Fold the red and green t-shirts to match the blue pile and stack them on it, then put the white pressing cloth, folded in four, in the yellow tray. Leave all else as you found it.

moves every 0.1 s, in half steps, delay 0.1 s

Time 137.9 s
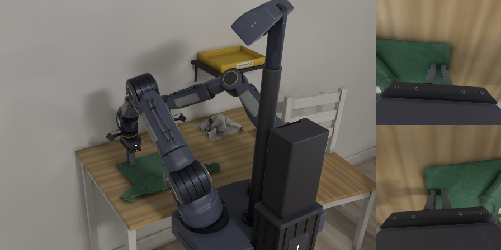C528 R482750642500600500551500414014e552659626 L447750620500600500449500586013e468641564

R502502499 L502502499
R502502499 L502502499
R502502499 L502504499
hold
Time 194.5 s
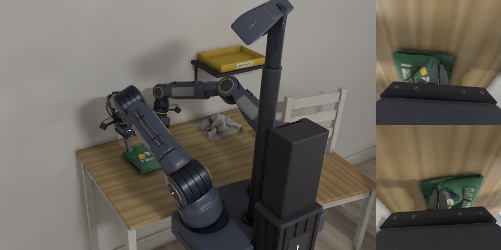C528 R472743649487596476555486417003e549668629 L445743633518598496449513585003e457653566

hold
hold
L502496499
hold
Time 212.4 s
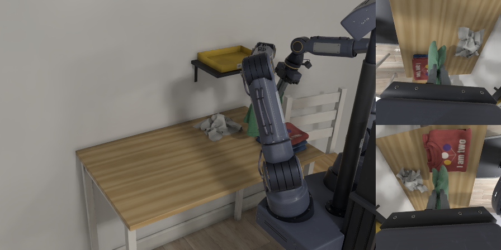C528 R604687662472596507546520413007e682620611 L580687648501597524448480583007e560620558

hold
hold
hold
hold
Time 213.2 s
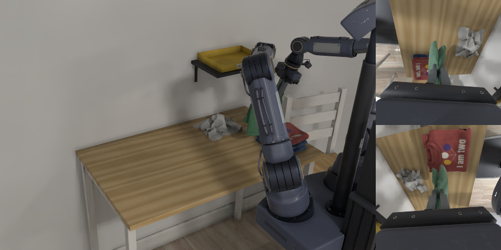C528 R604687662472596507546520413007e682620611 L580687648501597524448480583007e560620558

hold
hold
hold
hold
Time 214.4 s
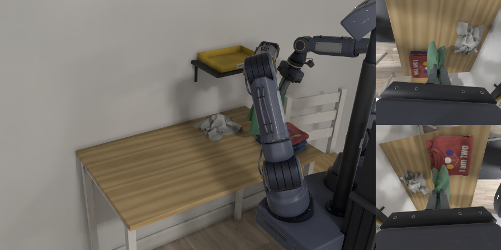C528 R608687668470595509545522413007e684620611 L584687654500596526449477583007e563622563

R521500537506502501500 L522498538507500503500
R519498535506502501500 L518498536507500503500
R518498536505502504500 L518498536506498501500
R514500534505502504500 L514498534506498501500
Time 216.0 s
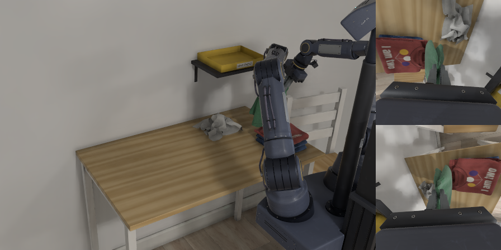C528 R617694693464591522540536416007e685624619 L593694678492592539449463577007e574632581

R513528474504500502500 L512528472504500502500
R517528469504500502500 L516528467504500502500
R518526466504502502500 L518526466504498502500
R518526463504502502500 L519526465504498502500
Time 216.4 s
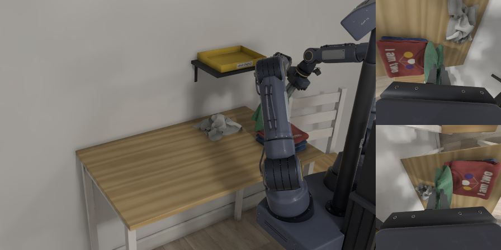C528 R620701687463590524540539417007e687623615 L596701673491591541449461577007e575629577

R519524465504500502500 L518524466504500502500
R518526466504500502500 L516526467504500502500
R516528467504502502500 L516528467504500502500
R516526470504502502500 L514526468505500504500
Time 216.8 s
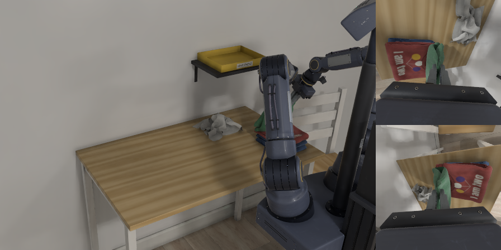C528 R624707680462588527538542418007e690621609 L600707666490590543449458575007e577626573

R516526470504502502500 L517526469504498502500
R517526469504500502500 L517526469504498502500
R516526470504500502500 L516526470504500502500
R514526471504502502500 L514526471504500502500
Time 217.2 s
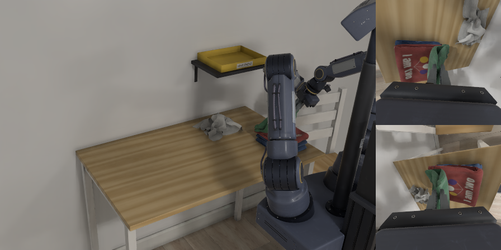C528 R627713674461587530537544418007e691619605 L603713660488588546449455573007e581624571

R513526474506502501500 L512526472504500502500
R513526474507500503500 L513526474505498504500
R513526474505500504500 L513528474507498503500
R513524476505502504500 L512526475507500503500
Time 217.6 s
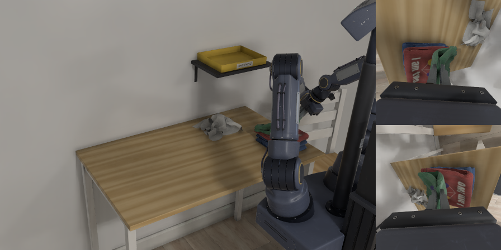C528 R630719669460585533535548420007e692619603 L606719655486586548450451572007e586623569

R512524475504502502500 L510526476505500504500
R513524476506502501500 L511524478505498504500
R511526478507500503500 L511524478505498504500
R510526479505500504500 L511524478505500504500
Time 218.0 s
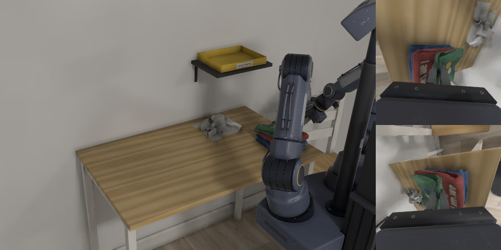C528 R633725664458583537533552421007e693619602 L609725650483584552451447569007e594623567

R509522482504502502500 L509524482504500502500
R505514487 L505514487
R500504493501500502500 L501504494503500501500
hold
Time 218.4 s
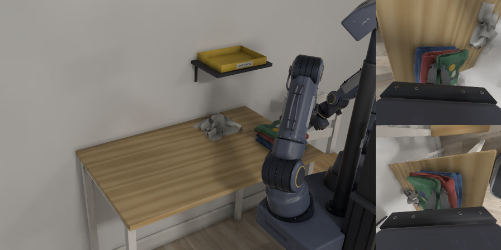C528 R635730661457581539532554422007e694620604 L611730647482582554451445568007e601624566

hold
hold
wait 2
R501496497503500501500 L502498496
R502496496506502501505 L503496493503500501505
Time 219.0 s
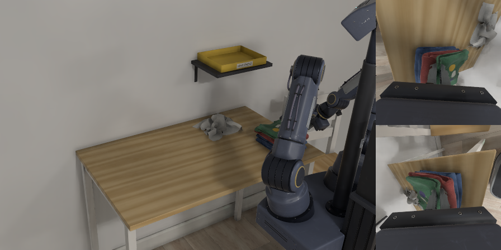C528 R635730661457581539532554422007e695620604 L611730647482582554452444568007e602624565

R503498493
R501498494500500500518 L501498494501498502517
R501498494500500500500 L501498494
R501496494500500500524 L501498494500500500513
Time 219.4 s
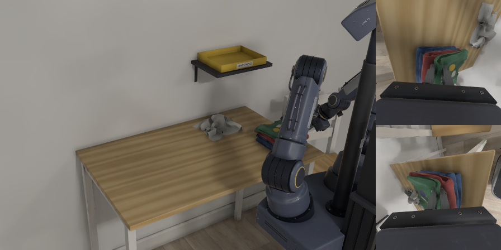C528 R636729660457580541531556423014e695620603 L612729646481581555451444567024e603624564

R500496493 L501496494
R501496494500500500512 L501496494502500499513
R503496493 L503496493
R504496492 L504496492500500500500
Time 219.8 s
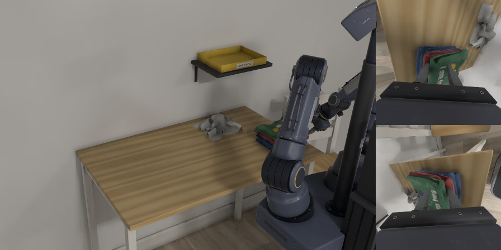C528 R636729659456580541531556423050e696620602 L612729645481581555451443567050e603623564

R505492489 L505492489
R505488487499500498500 L505488487497500499500
R507482483 L507482483
R509476482496498498504 L508478480496502498504
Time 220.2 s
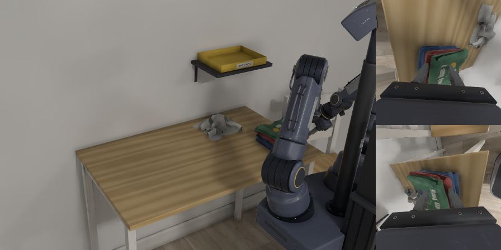C528 R637728658457581541531556423050e696619599 L613728643481582554451444567050e603622562

R511474480 L510472479
R508472480496498498505 L509470482498500497500
R506468484 L507468485
R500462490499498498500 L504466488496500498500
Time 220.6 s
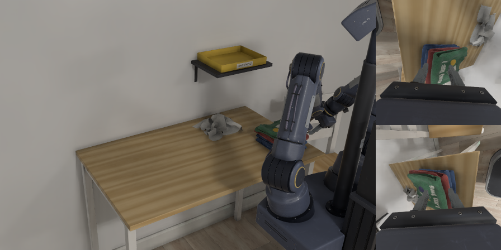C528 R640723654458583538533553422055e692615589 L615722640483583553451446569054e598619559

R498460494492498496500 L500464493489502495500
R494458495484496491500e439488464 L495460496483502490500
R488456496479496488500e437492476 L486454497479504488500
R483452497479496488500e445496487 L482450498479504488500
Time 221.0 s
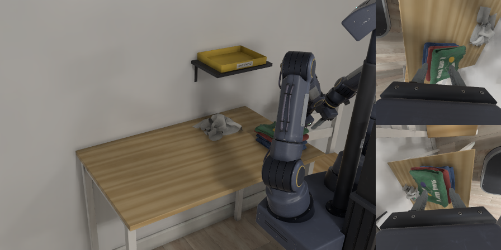C528 R639714652460586532536547419055e679611578 L616715638487587547449453573054e589617557

R477446502479494488500e453498496 L477446502479504488500
R473444504479494488500e460500506 L473444504479504488500
R481460504485496493500e477500509 L481460504487502492500
R493482500e492500506 L493482500495500496500
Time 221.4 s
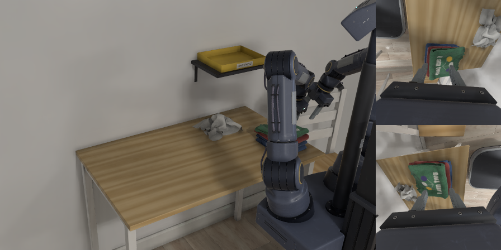C528 R635704653468593517543530415055e668610576 L611704639496594533448470580054e576617558

Re501500502
R501500497500500500500
hold
hold
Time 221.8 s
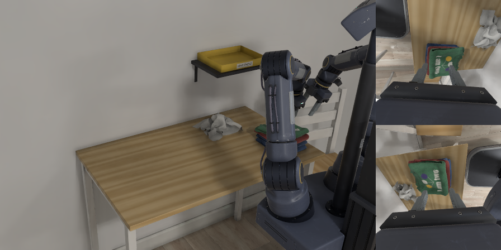C528 R634702653469594514544527414055e667610577 L610701639498595530448473581054e575617558

R501498497
hold
hold
L500500500
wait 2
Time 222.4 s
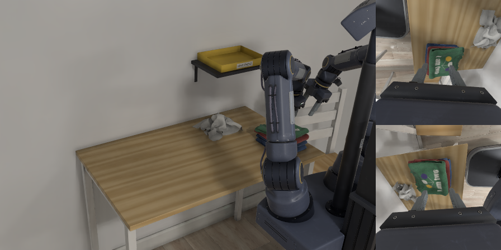C528 R634702653469594514544527414055e667610577 L610701639498595531448473581054e575617558

hold
L462500497499500503497
L426502498497500507493
L411502501498500508500
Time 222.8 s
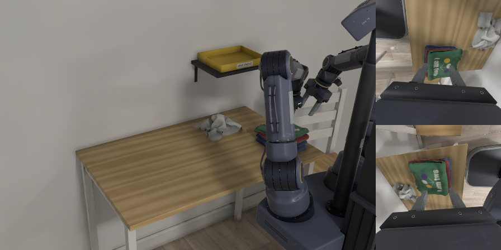C528 R634702653469594514544527414055e667610577 L605702639496595530448473581054e574617557

L412504503498500508489
L416506505498500508500
L419508510498500508495
L420510514498500508500
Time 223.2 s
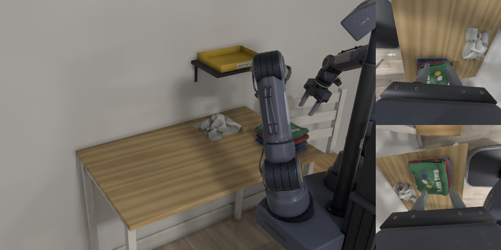C528 R634702653469594514544527414055e667610577 L586703640491595529450471582038e567617555

L424512516497500507497
L429512520497500507500
L431512523498500508500
L435514526
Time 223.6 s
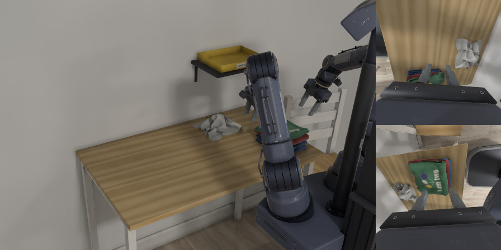C528 R634702653469594514544527414055e667610577 L570706645486595527452470582035e563619558

L439518528502500503500
L440522532
L441526534
L440530537503498501500
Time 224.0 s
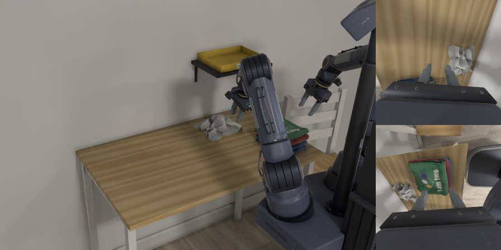C528 R634702653469594514544527414055e667610577 L557710651484595527453468582035e559623563

L442534540
L446536542504500502500
L446540545
L447542546
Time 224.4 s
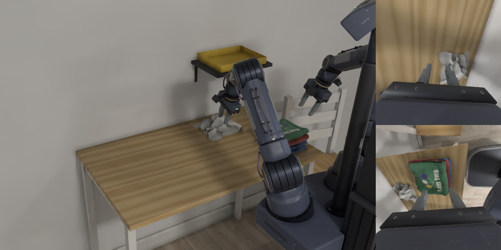C528 R634702653469594514544527414055e667610577 L546717659483594528452467581035e555629571

L454540546
L473524528
hold
L500498500
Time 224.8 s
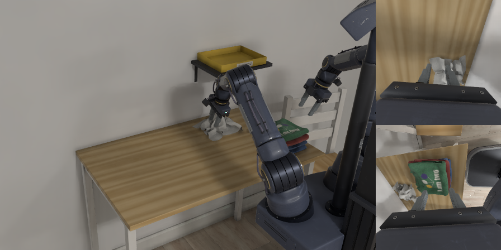C528 R634702653469594514544527414055e667610577 L536726668483594529452467581035e551638580

L502498499501500502500
hold
R502496499
R500492500e508500502
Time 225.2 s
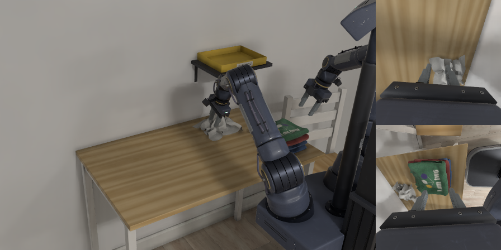C528 R634702653469594514544527414055e667610577 L536726668482594529453466581035e551638580

R500488500501500502500e517500500
R498484501504500502500e523500498
R499480503504500502500e529500499
R499476506504500502500e536502502
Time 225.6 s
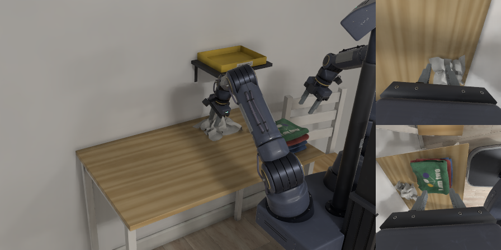C528 R633699654468594515544528415055e670610576 L536725668482594529453466581035e551638580

R498474508502500503500e541504506
R497474509503500505500e546506510
R497476509503500505500e551506514
R496476512e552508522
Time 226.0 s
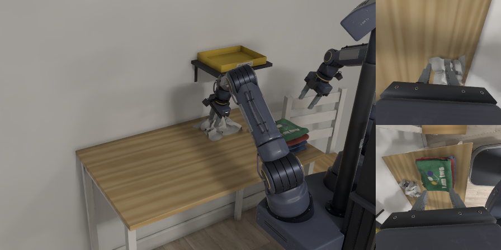C528 R633694656465592517543532415055e678611577 L536726668483594529453466581035e551638580

R496480515501502502500e550510531
R493486517501502502500e547514536
R489492520e542516544
R486498522
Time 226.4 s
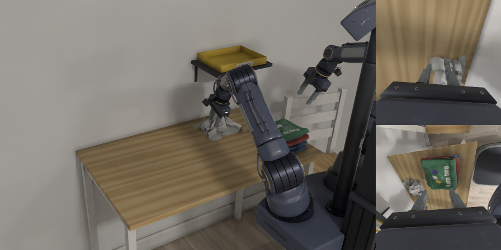C528 R632690659464592518542533415055e689613583 L536726668482594529453466581035e551638580

R480504521499502498500
R476508522499502496500e518518561
R472514522499500496500e503516561
R464518522500500493500e492516562
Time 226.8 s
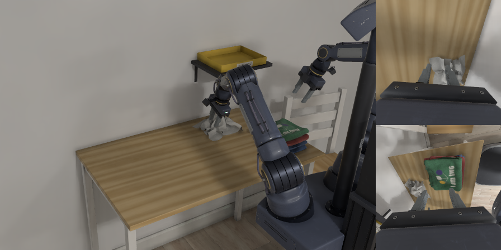C528 R627692665466592518542532415055e695617594 L536725668482594529453466581035e551638580

R464520522502500492500e485516559
R462520519505500489500e478514556
R460522516505500489500e472512551
R460520513505500489500e465510544
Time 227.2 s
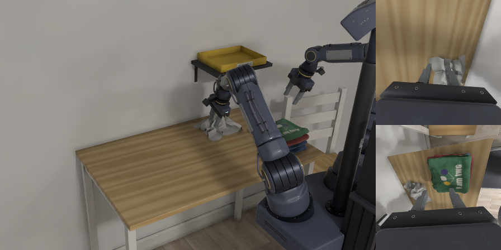C528 R619696670473594519544530415055e692620607 L536725669482594529453466581035e551638580

R460518513506500488500e461510539
R462516509508500490500e463508531
R466514507506500491500e464506525
R472510505507500493500e468504520
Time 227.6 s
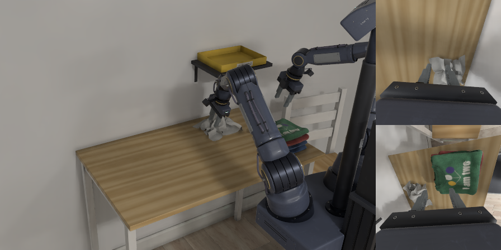C528 R611701673480595523546530416055e684622615 L536726668482594529453466581035e551638580

R476508504505498494500e474504515
R484506501505498497500
R490502500503500498500
R494500499
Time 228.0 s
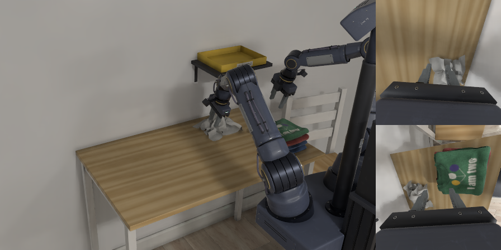C528 R606703674484595526548531418055e678623618 L536726668482594529453466581035e551638580

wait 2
R501498497
hold
R486508507502500499495
R461526527503500501500
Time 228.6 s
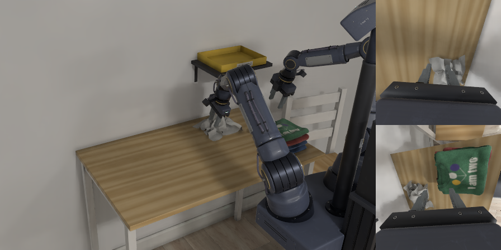C528 R606703674484595526548531418055e678623618 L536725668482594529453466581035e551638580

R442538540503500501490
R438542543
R435542543503500501485
R436542544504500502500
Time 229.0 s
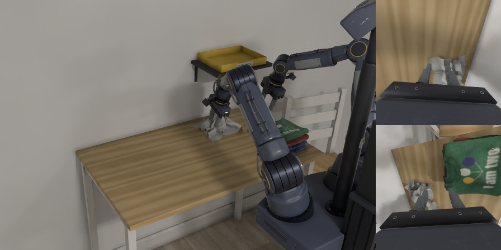C528 R595710682484595528548532418045e668629628 L536726669482594529453466581035e551638580

R436540544504500502495
R438540543
R451532534504500502500
R477516516
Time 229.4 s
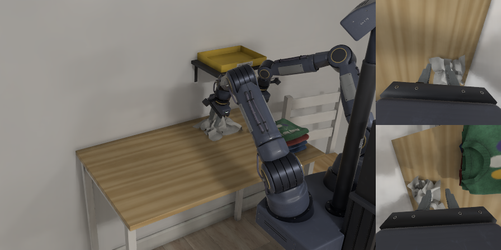C528 R581719692484594529548533419035e654639637 L536725668482594529453466581035e551638580

hold
hold
hold
hold
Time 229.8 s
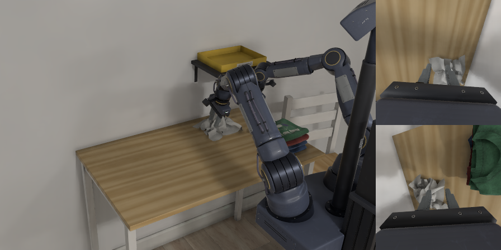C528 R578722694483594530548535419035e652641638 L536725668482594529453466581035e551638579

hold
R500498500
hold
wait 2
R501498497502488496500 L502500499497512502500
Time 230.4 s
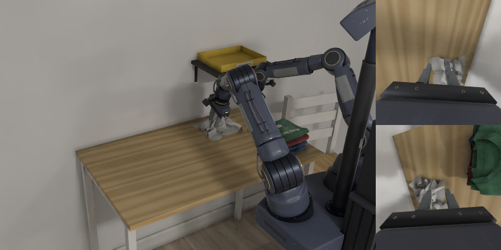C528 R578722694483594530548535419035e652641638 L536725668482594529453466581035e551638580

R499500498503476493497 L504502502493524505497
R499504498504472492500 L505504504492530506500
R497504499506472491500 L504504502492530506500
R497504499506472491500 L504504502492528506500
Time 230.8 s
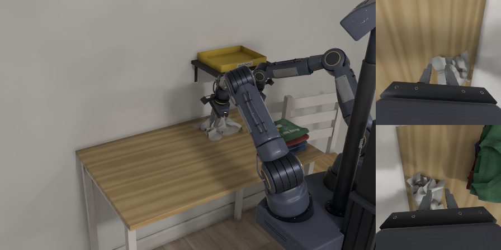C528 R578722694483594530562534429032e652642639 L537726669484595527468469590032e550640580

R499506498504472492500 L504506502492528506500
R500508500504472492500 L506510501492530506500
R498510501506472491496 L504508502492530506496
R497510499506472491500 L506510501492528506500
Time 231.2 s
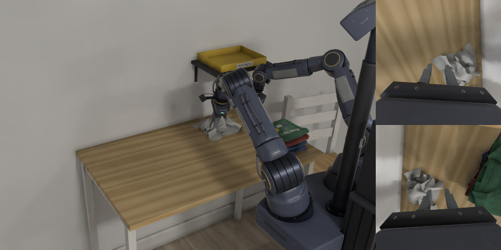C528 R577724695483594529577531445028e652643640 L538728670486596524490474596028e548642582

R497510499504472492500 L506510501492528506500
R497510499506472491500 L504510499492530506500
R498512501506472491500 L503510501492530506500
R499512498503472491500 L504512499492528506500
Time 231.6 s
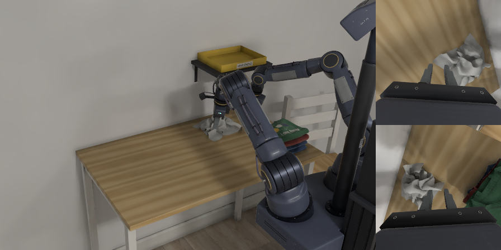C528 R576727695483594530589528464028e652646642 L539731670487597521512481597028e547646584

R500514500503472491497 L506512501492528506497
R497514499503470491500 L506512501493528507500
R497514499503470491500 L504514499495528506500
R499518498502470489500 L506514501497528507500
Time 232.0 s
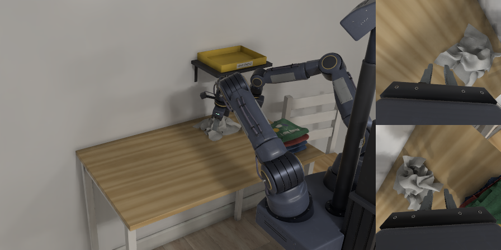C528 R576730695483594528596522482028e651648644 L539733671487597518531487594028e547649586

R500520500501470487500 L504516502497528507500
R498522501499470488500 L506520501497530507500
R498524501499468488497 L503522501498530508500
R498526501501468487500 L503520501498530508500
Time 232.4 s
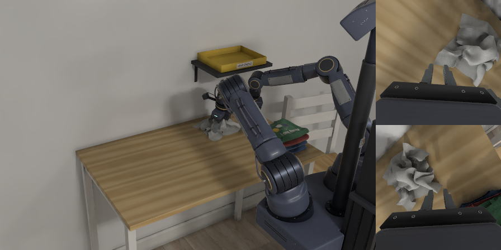C528 R575735696486596525599513507022e650652646 L541738672486597519554492584025e546651588

R498528501502468489500 L504520499497528507500
R498528501500470490500 L506522501497528507500
R499526503500472490500 L506522501497528507500
R500516500500482493500 L503514501498518504500
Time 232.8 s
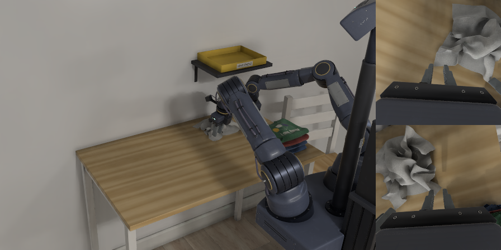C528 R575741697489597522595504530022e648658648 L541743672485597520571497571025e545653589

hold
hold
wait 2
R500506500 L499504498
R501512504 L498510501
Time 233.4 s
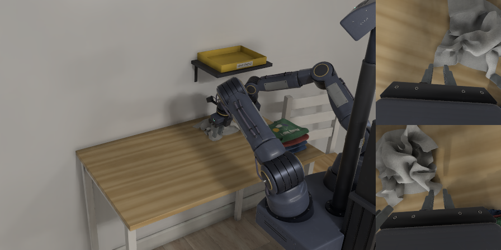C528 R575743697490597521593502535022e647660649 L541744672485597520574498567025e545654589

R502516506 L497512502501500502500
R502514506501500502500 L497512502
R502514503 L498512501
R502516503 L497512502
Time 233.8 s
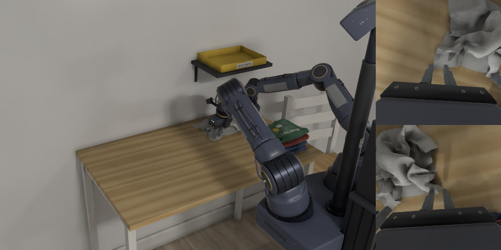C528 R575746698489597522593503535022e646662650 L541747673484597520574498567025e545656590

R502516503 L497512502
R502514503 L497512502500498500500
R502508503
L500500500
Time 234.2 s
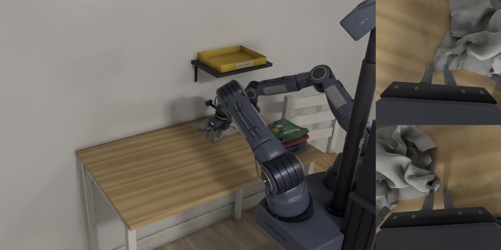C528 R575750699489597522593503536022e646664650 L540750674484597520574498567025e545658592

hold
hold
L501500497
R499500498 L501502497
R499502498 L500504500
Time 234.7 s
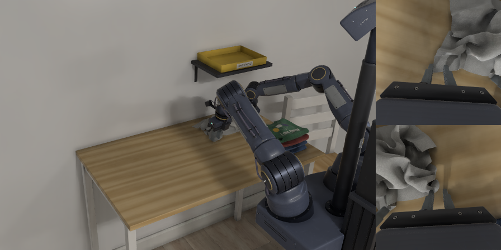C528 R575750699489597522593503535022e646664651 L540750674484597520574498567025e545658592

R499504498 L500504500
R500504500 L499504498
R500504500 L499506498
R500506500
